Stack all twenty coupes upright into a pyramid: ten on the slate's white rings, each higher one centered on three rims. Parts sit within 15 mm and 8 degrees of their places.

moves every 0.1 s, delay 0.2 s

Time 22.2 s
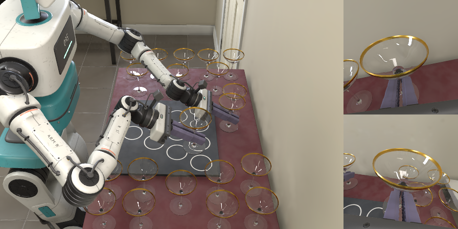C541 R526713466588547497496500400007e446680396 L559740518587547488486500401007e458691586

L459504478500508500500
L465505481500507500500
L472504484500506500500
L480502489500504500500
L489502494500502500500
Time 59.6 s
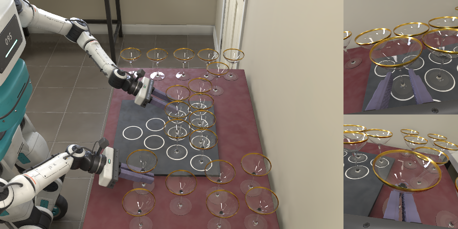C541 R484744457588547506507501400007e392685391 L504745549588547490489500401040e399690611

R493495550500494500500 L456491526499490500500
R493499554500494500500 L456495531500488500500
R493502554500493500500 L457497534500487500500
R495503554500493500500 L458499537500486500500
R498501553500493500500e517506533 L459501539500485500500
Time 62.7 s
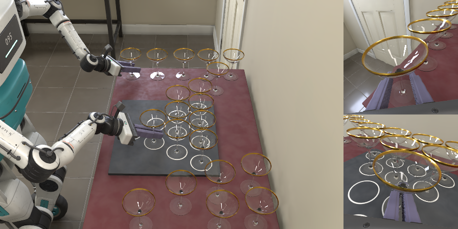C541 R491750512584547527531500405007e409696427 L460753631569547555562500422040e370677634

R500501499500500500533 L499500500500500501460
hold
hold
hold
hold
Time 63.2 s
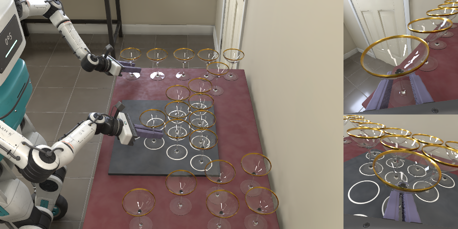C541 R491750512584547527531500405019e409696426 L460753631569547555562501422037e370676635

hold
R499499500 L500499500
R495497499 L500495499
R491495497 L500490497500501499500
R484492494 L499485492500502499500
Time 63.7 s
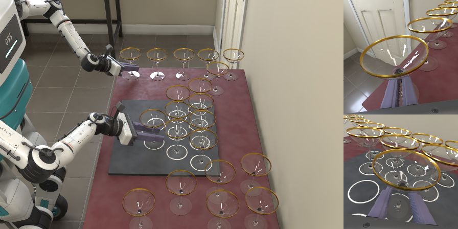C541 R490750512584547527531500405040e408696426 L460753631569547555562501422007e370676635

R478488491 L498484485500504500500
R473486486500501500500 L499487474500507500500e502493502
R469485480500502500500 L501492465501509500500
R469488470500504500500 L506494457501511500500
R472491461500506500500 L510495450500513500500
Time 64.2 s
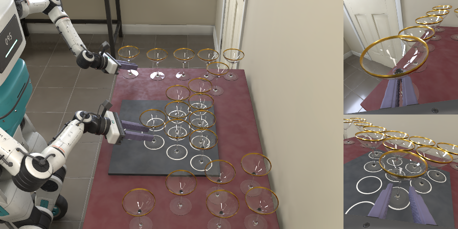C541 R477743505584547526530500405040e405695416 L460746620574547548554501416007e370673636

R476495454500508500500 L513495447499514500500
R481497450500509500500 L514496447499515500500
R485498448500510500500 L515498446500515500500
R487499447500511500500e480490471 L516499446500515500500
R489501446500510500500e480488472 L517499447500515500500
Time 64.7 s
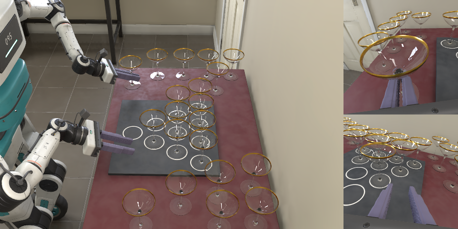C541 R464740481587547514516500401040e393693399 L466744591584547527531501405007e375680631

R490501446500510500500e479486472 L517499448500514500500
R491501446500511500500 L518499447500514500500
R493500446499510499500 L519498447499515500500
R495501445499510500500 L519498449499515500500
R496499446500510500500 L519498451500514500500
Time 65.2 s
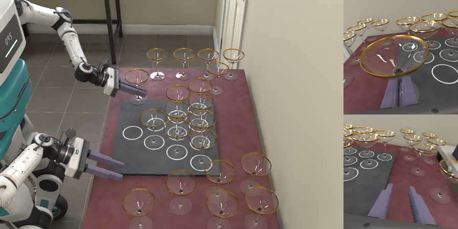C541 R458741451588547497497500400040e381685384 L476744562588547504504501400007e384688623

R497499452500509500500 L519498456500512500500
R499498458500508500500 L517497463499510500500
R501497468500506500500 L513498473499508501500e516498490
R501498477500504500500 L509498481500506500500
R501499488499503500500 L505499490
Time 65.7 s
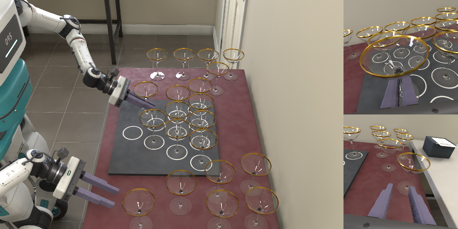C541 R456740427587547484482501402040e371675375 L485743540587547485483500401007e393691615

L501500497500501500500
hold
L500499501
R503501499 L501500500
R515507497 L505504498
